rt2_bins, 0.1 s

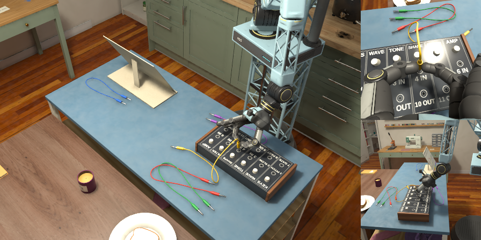R 539 413 111, 72 4 -70, 2 -100 -3, 5, tips 0 -17 159, 30 121 160, 0 11 161, -30 126 155. Base. Camera 1332 1197 1325, -38 -60 -70, -84 54 0

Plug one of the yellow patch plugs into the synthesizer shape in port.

0 127 128 127 128 128 128 255 128 128 128 128 128 128 128 128 128 128 128 128 128 128 128
